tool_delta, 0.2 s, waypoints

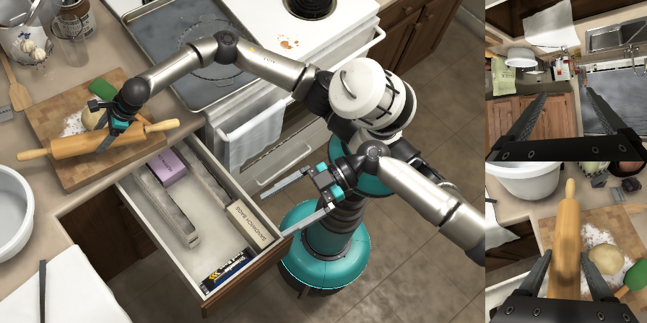R -344 1277 742, -54 83 -11, -22 -1 98, 57. L 109 1011 417, -84 33 -43, 45 -1 -89, 80. Camera 1585, 3 88 47, 100 -4 0

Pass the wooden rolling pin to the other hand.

R493500524500498503491 L500501500499499499500
